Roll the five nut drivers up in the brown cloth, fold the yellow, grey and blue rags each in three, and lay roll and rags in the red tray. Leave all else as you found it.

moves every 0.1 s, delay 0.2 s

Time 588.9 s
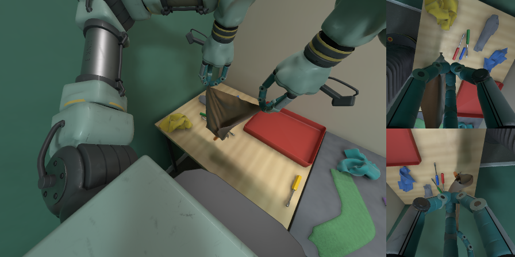C551 R554560318488597523403493479000t500494648i504503647m493504647e608527260 L516562354488597523495476597003t500508648i507495647m491495646e452511348

R512499478496500498500 L512499478497500499500
R511499478 L512498478497500498500
R512499478497500499500 L511498478496500499500
R512498478497500498500e511502488 L512498478497500498500
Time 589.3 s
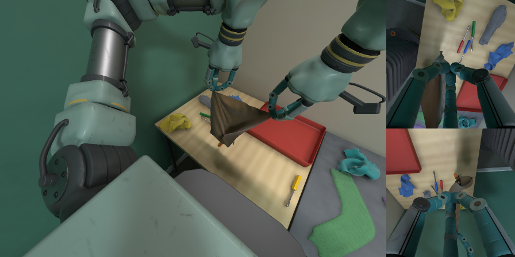C551 R558560311490598519402494479000t500494648i504503647m493504647e612526256 L520562346490597520494480598003t500508648i507495647m491495646e457511348

R512498478497500498500e510501488 L512499478497500498500
R511499478497500498500 L512499478497500498500
R512500478497500499500 L512499478497500499500
R512499478496500499500 L512499478497500499500
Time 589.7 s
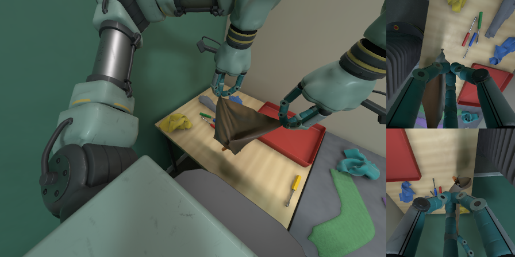C551 R562560304492598516402495479000t500494648i504503647m493504647e616526251 L524562339492598516494483598003t500508648i507495647m491495646e461512349

R512498478496500499500 L512499478497500498500
R512498478497500498500 L512499478497500498500
R512499478497500498500 L511498478497500498500
R511499478497500498500 L511499479497500499500
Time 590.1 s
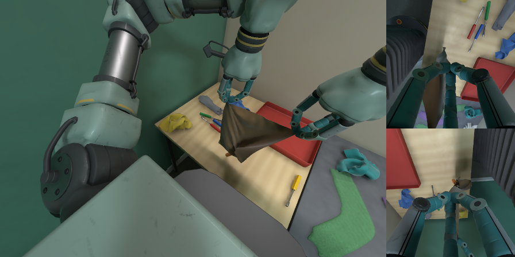C551 R567561296493599511402496480000t500494648i504503647m493504647e619525246 L529563331494599512493487599003t500508648i507495647m491495646e467512349

R511500478497500498500 L511500479496500499500
R511501480497500498500 L511502480496500498500
R510504482496500498500 L511503482496500498500
R508506486496500498500 L508506486496500498500
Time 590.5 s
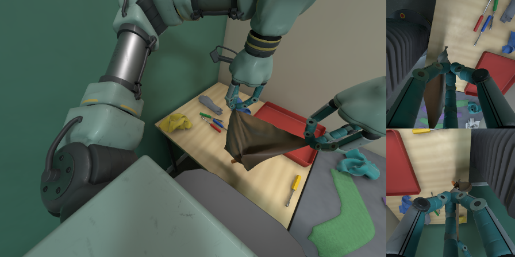C551 R571561289496600508402498480000t500494648i504503647m493504647e622524240 L533563324495600508493491599003t500508648i507495647m491495646e473513349

R506509490496500498500 L506508490496500498500
R504509493496500498500 L504510493496500498500
R502509495 L502509495497500498500
R501507497497500499500 L501507497497500498500
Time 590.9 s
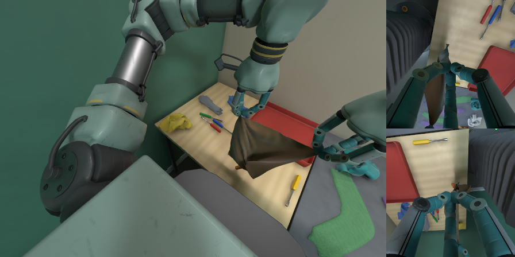C550 R574564284498600503402499480000t500494648i504503647m493504647e624524237 L536565320498600504493496600003t500508648i507495647m491495646e476517350

R501505498 L501505498
R500502498
hold
hold
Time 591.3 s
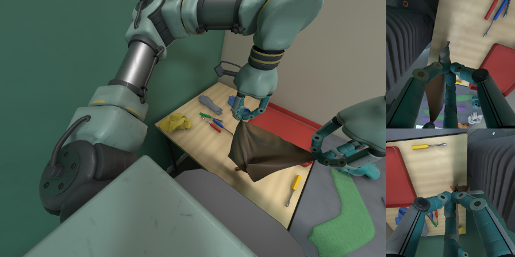C551 R575566283499600500402499480000t500494648i504503647m493504647e625525237 L537568319500600500493500600003t500508648i507495647m491495646e477520351

hold
hold
hold
hold
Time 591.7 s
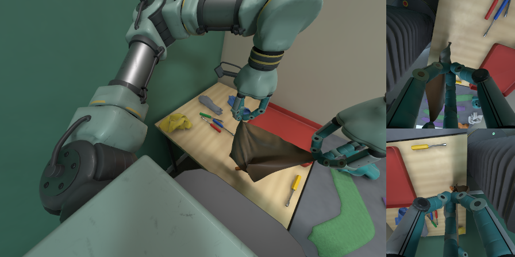C551 R575567283499600500402499480000t500494648i504503647m493504647e625525237 L537569318500600500493500600003t500508648i507495647m491495646e477521352

hold
hold
L498499499
hold
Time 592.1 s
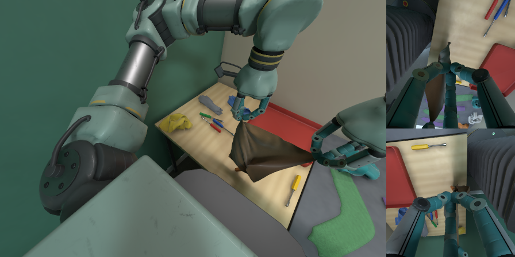C551 R575567283499600500402499480000t500494648i504503647m493504647e625525237 L537569319500600500493500600003t500508648i507495647m491495646e477521352

hold
hold
hold
hold
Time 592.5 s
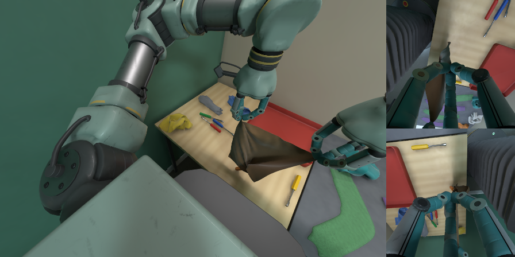C551 R575567283499600500402499480000t500494648i504503647m493504647e625525237 L537569319500600500493500600003t500508648i507495647m491495646e476521352

hold
hold
hold
hold
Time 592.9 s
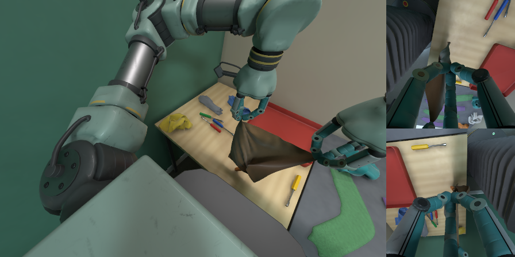C551 R575567283499600500402499480000t500494648i504503647m493504647e625525237 L537569319500600500493500600003t500508648i507495647m491495646e476521352

hold
hold
R502501502 L502501502
R505504505 L505504505
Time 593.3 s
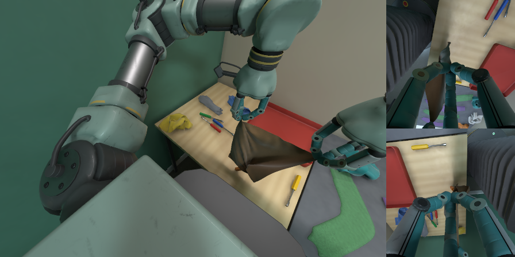C551 R575567283499600500402499480000t500494648i504503647m493504647e625525237 L537569319500600500493500600003t500508648i507495647m491495646e477521352

R508506508 L508506508
R509507509 L509507508
R509507509 L509507509
R509508508 L509507509
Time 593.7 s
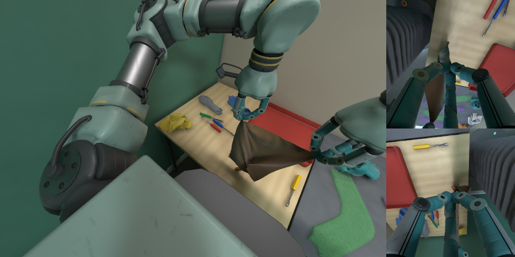C551 R577568285499600500402499480000t500494648i504503647m493504647e625526237 L539570321500600500493500600003t500508648i507495647m491495646e477522352

R509508508 L509507509
R509507509 L509507509
R509507510 L508508509
R508508509 L508508509
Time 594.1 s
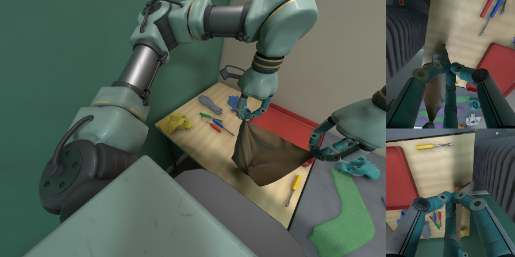C551 R581571289499600500402499480000t500494648i504503647m493504647e625528237 L543573324500600500493500600003t500508648i507495647m491495646e479523352

R508509508 L508508509
R508509508 L508508508
R508509508 L508509508
R507510508 L508510507
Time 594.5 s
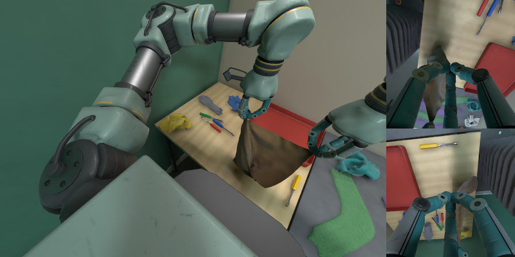C551 R584575292499600500402499480000t500494648i504503647m493504647e625530237 L546577328500600500493500600003t500508648i507495647m491495646e480525352

R507511507 L507510507
R507511507 L507510507
R507511507 L506510507
R506511507 L506511507
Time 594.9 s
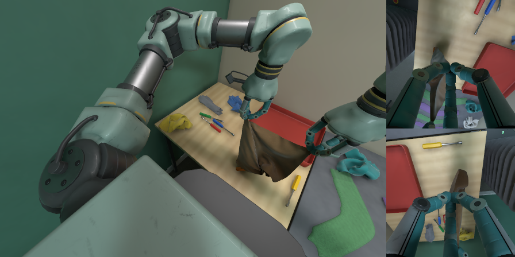C551 R587579295499600500402499480000t500494648i504503647m493504647e626532238 L549581331500600500493500600003t500508648i507495647m491495646e482527353

R506511506 L506511507
R506511506 L507510507
R507511506 L507510506
R507511507501500499500 L507510506501500499500
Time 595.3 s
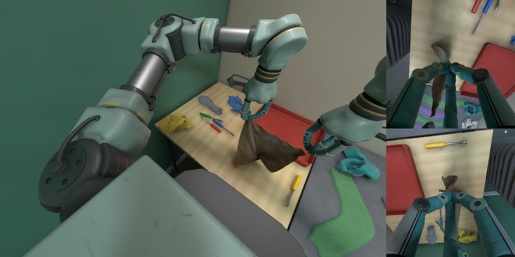C551 R590583298499600500402499480000t500494647i505504647m493502647e626534239 L551585334500600500493500600003t500508648i507495647m491495646e483530353

R507511507501500498500 L506511506502500499500
R506511507502500498500i487491491m514493492 L506510506502500498500
R506512506502500498500 L506510506502500498500
R506512506503500498500 L506509507502500498500
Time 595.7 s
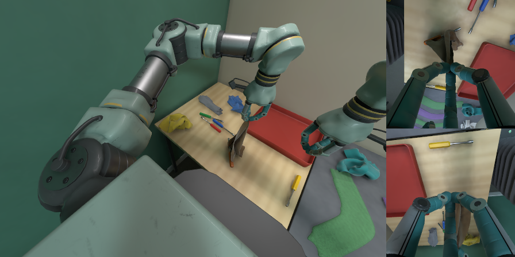C551 R592588301501600500402501480000t500494647i504504647m493503647e626537240 L554589337501600501493499600003t500508648i507495647m491495646e485533353

R506512506503500497500t500506497i494495496m506497496 L506509507503500497500
R506511506503500497500t500505497i496497497m505498497 L506509506503500497500
R506511506503500497500t500505497 L506510506503500497500
R506511506503500497500t500505497 L506510506503500497500
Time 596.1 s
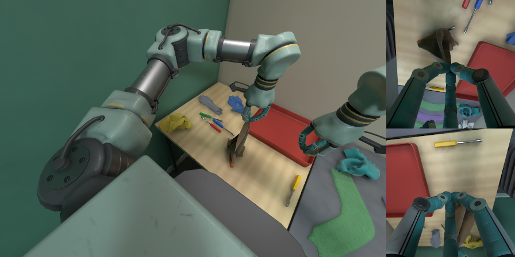C551 R595593304503600504402504480000t500493648i505504647m493503647e626540240 L557593340503600504493496600003t500508648i507495647m491495646e486535353

R506512506503500497500 L506510506503500497500
R506512506503500497500m505497497 L506510506503500497500
R505511506503500497500 L505509505503500497500
R504508504503500498500 L505507505503500498500
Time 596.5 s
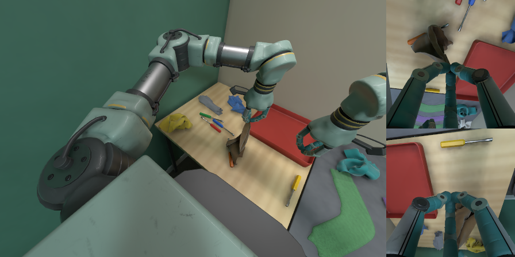C551 R597597306507600507402508480000t500493647i505505647m492504647e626543240 L559597342507599508493493599003t500508648i507495647m491495646e486538354

R502504502 L503504503502500498500
R501501500t500505497
L499499499
hold
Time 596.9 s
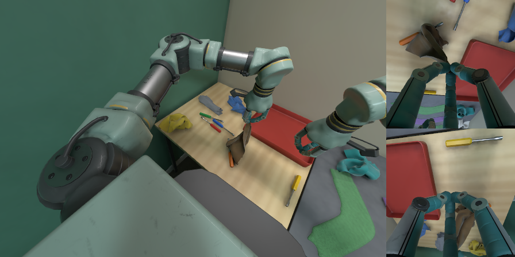C551 R599600308509599510403511480000t500493647i505504647m492504647e627545240 L561600344509599511493490599003t500508648i507495647m491495646e487540354

hold
Ri495497497
Rt500504497
hold
hold
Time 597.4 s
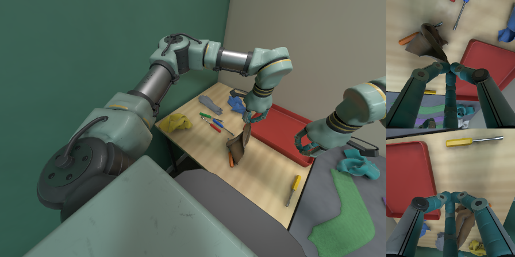C551 R599600308509599510403511480000t500493647i505504647m492503647e627545240 L561600344510599511493490599003t500508648i507495647m491495646e486540354

Rt500505498i496498497
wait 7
R495500498500500499500t500503498i497498498m503498498 L500498499
R489502496500501499500t500495499i504502500m497502499 L500497500
R481504494500502498500t500484500i514508501m488507500 L500495500
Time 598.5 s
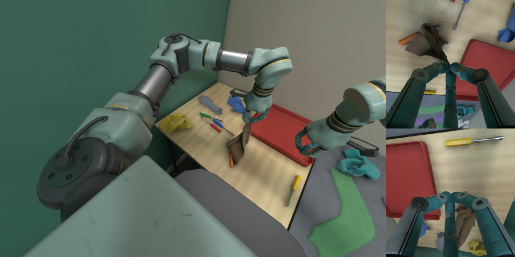C551 R599600308509599510403511480000t500493647i505505646m492503647e627545240 L561600344510599511493490599003t500508648i507495647m491495646e486540354

R474506492499504498500t500482500i518510501m484509500 L499493501
R469507491499504498500t500485500 L500491501
R466508489499504498500i508504500m492505500 L500491502
R466509489499504498500m497502500 L500491502
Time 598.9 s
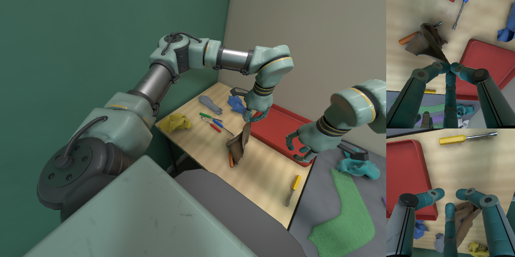C551 R592602306511599509402513483027t500477647i518512647m481510646e625546242 L561599344510599511493490599003t500508648i507495647m491495646e486540354

R465509490499505498500 L500491502500500501500
R465510493499505498500t500501500m500501500 L500491501
R465510496499505497500 L501491501500500500500
R466512500499505497500i499499499m501500500 L501492501
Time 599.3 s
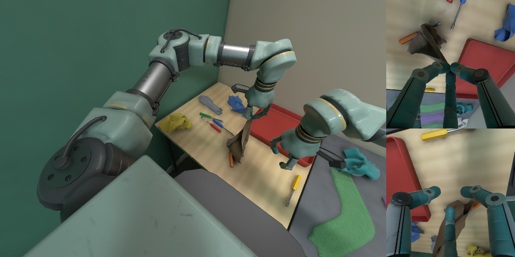C551 R580606303515599507402515489038t500473646i523514647m476513646e622548248 L561596346509599511493490599003t500508648i507495647m491495646e487538354

R466512504499505496500m501500500 L501492502
R467513508499505496500i500499500 L500493501
R468513511499506496500 L500493501501500499500
R469514512499506497500 L500493501
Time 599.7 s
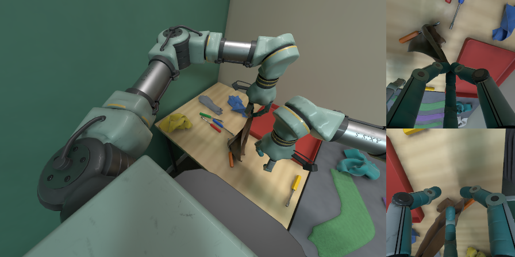C551 R568611303519598505402519495036t500474646i522513646m477513646e615550258 L562593347509599510493490599003t500508648i507495647m491495646e487536353

R469514513499506497500 L500493501501500499500
R469513513499505496500 L500493501501500499500
R470513513499505496500 L500493500
R471513512499505496500e466514522 L500494500501500499500
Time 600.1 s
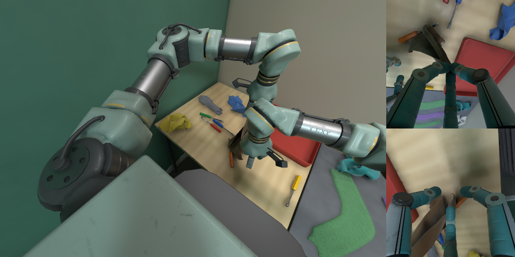C551 R557616308524597502403524501036t500474646i523513647m477513646e604553269 L562591347510599511492489599003t500508648i507495647m491495646e487535353

R473512511499505497500e468513519 L501494500
R479509508499503498500 L501495500
R486506505499502498500 L501496500501500500500
R493502502500501499500
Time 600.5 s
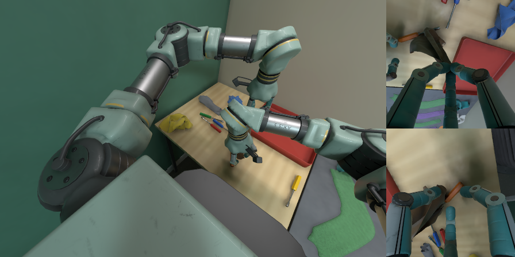C551 R547621313529596498404529507036t500474646i523513647m477513646e591557277 L562590348511599512492489599003t500508648i507495647m491495646e486534353

R497500500
L500498498
hold
hold
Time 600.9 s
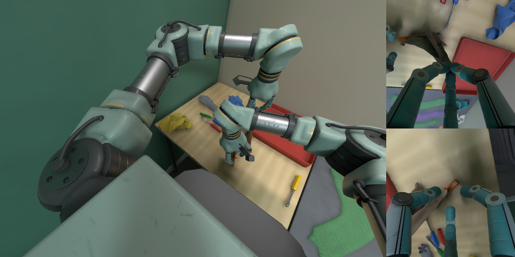C551 R544622314530595497405530508036t500474646i523513647m477513646e587558279 L563589348511599513492488599003t500508648i507495647m491495646e487533353

hold
hold
hold
hold
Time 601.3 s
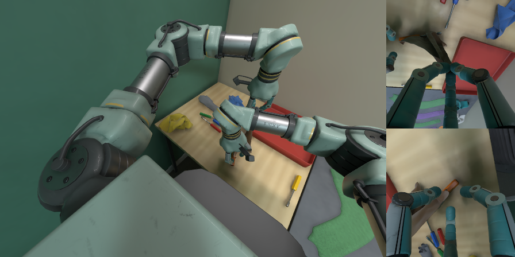C551 R544622314530595497405530508036t500474646i523513647m477513646e587558279 L563589348511599513492488599003t500508648i507495647m491495647e487533353

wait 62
R500503497500503500500t500497500i502501500m497501500
R499508495500506500500e499505500
R498513492500509500500e499506500
R498516492500511500500i501501500m499501500
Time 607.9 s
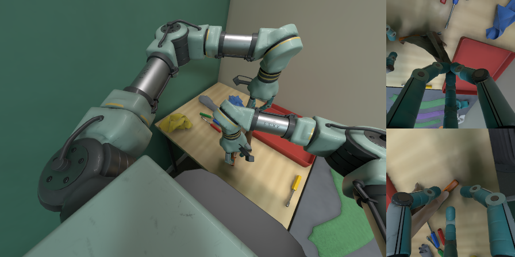C551 R544623313530595497405530510038t500472646i524513647m476513646e587558279 L563589348511599513492488599003t500508648i507495647m491495647e487533353

R498518492500511500500
R499519493500511500500
R499519495500508500500
R500519498500506500500
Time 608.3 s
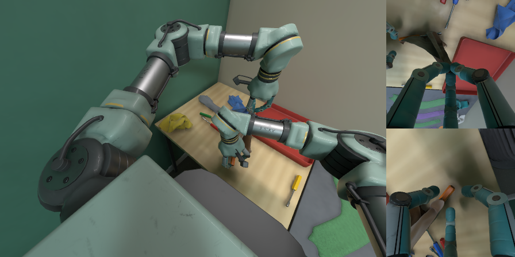C551 R544629311529595493407530522042t500471646i525514647m475514646e586561279 L563589348511599513492488599003t500508648i507495647m491495647e487533353

R501519502
R503518505e497511499
R504516509e496504501
R505512512e495501502
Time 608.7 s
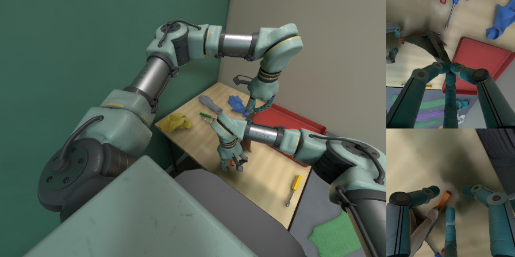C551 R544636311529595490409530528042t500471646i525515647m475514646e585567279 L563589348511599513492488599003t500508648i507495647m491495647e487533353

R505509515
R505506516
R505504515
R504502512
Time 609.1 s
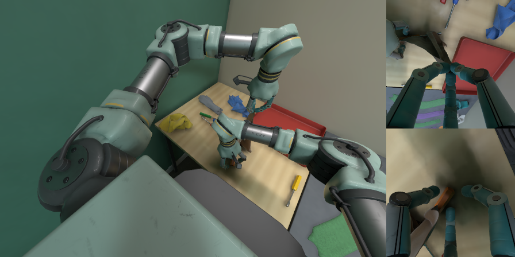C551 R545641316529595491409530528042t500471646i525515647m475514646e583569280 L563589348511599513492488599003t500508648i507495647m491495647e487533353

R503501507
hold
hold
hold
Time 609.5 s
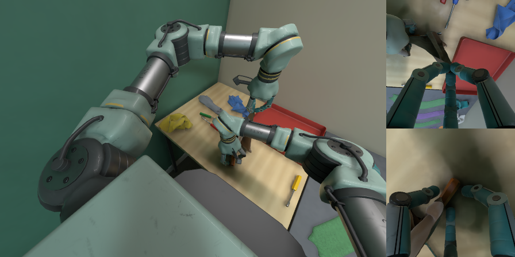C551 R547643320528595491409530528042t500471646i525515647m475514646e581569280 L563589348511599513492488599003t500508648i507495647m491495647e487533352

Rt500503500i496498500m503498500
Rt500509500i495497500m504498500
Rt500504500m504498500
Rt500504500i495497500m504498500
R500499498t500503500m504498500
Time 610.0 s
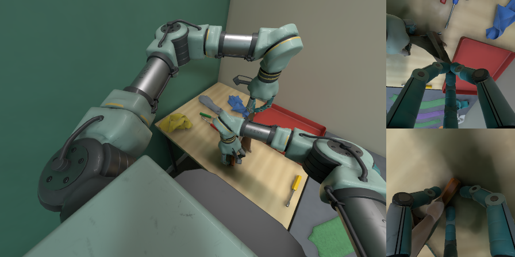C551 R547643320528595491409530528034t500476646i522513647m477513646e581569280 L563589348511599513492488599003t500508648i507495647m491495647e487533353

Rm504498500
Rt500503499i496497498m504498498
R500499499t500501500i499499500m502499500
Rt500502499i496497498m503498499
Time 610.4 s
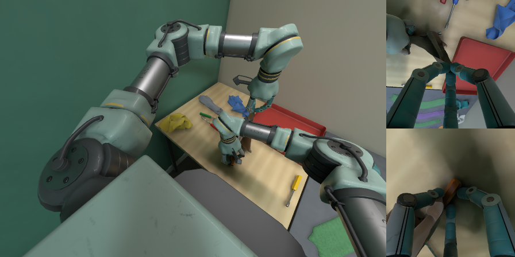C551 R547643320528595491409530528026t500479646i518511647m482511646e581569280 L563589348511599513492488599003t500508648i507495647m491495647e487533353

Rt500506498i492495497m506496498
Rt500508496i489494494m509494495
Rt500507497i492495496m507496496
R500500498t500505499i496496498m503498499
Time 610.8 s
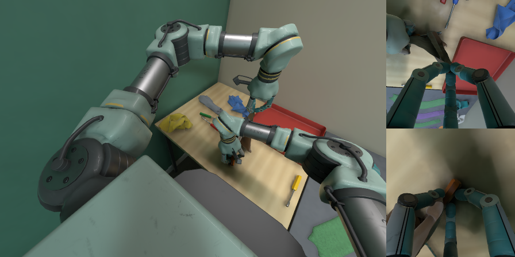C551 R547643320528595491409530528018t500481646i513508645m486508645e581569280 L563589348511599513492488599003t500508648i507495647m491495647e487533353

Rt500503500i499496500m501498500
Ri500497500m499498500
Rt500502499i502498500m498499500
Rt500501499i503499500m497500501
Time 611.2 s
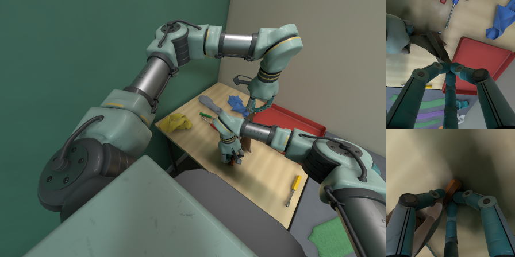C551 R547643320528595491409530528014t500481646i509508644m489508644e581570280 L563589348511599513492488599003t500508648i507495647m491495647e487533353

Ri504499501m496500501
Rm496501502
Rt500501500i504500501
Ri503500501
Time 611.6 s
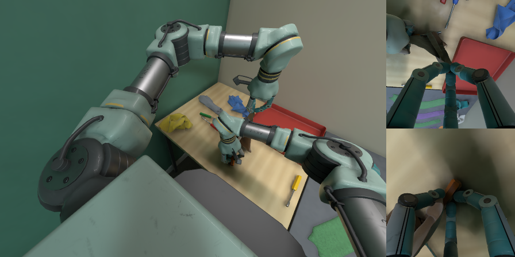C551 R547643320529595491409530528017t500481646i511508644m487508644e581570280 L563589348511599513492488599003t500508648i507495647m491495647e487533353

hold
Rt500501500i502500501
hold
Rt500500501i502500501m498500500
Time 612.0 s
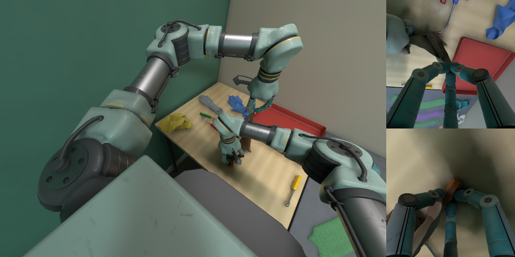C551 R547643320528595491409530528019t500481646i513509645m485509646e581570280 L563589348511599513492488599003t500508648i507495647m491495647e487533353

Rt500503499i498498499m502498499
Rt500509496i491494495m510494495
Rt500516492i484490490m517490490
Rt500516492i483489489m517490489
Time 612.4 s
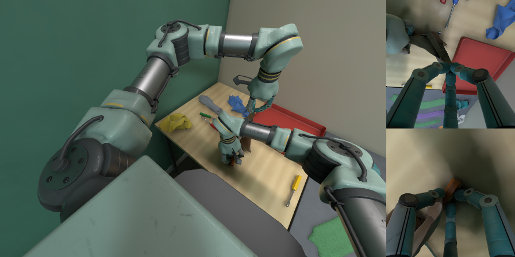C551 R547643320529595491409530528019t500480647i513509645m485509645e581570280 L563589348511599513492488599003t500508648i507495647m491495647e487533353

Rt500516492i486488490
R500499499i490488492m510489492
hold
Ri491487492
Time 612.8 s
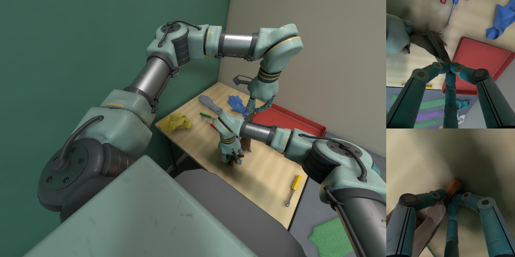C551 R547643320528595491409530528010t500483645i505509643m493509642e581570280 L563589348511599513492488599003t500508648i507495647m491495647e487533353

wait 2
R500494499 L497499498
R501488498 L494499498
R504483495501496501500m509488493 L486501497499502499500
R508483491502491501500t500516493i489488491m511489492 L480502498498504498500
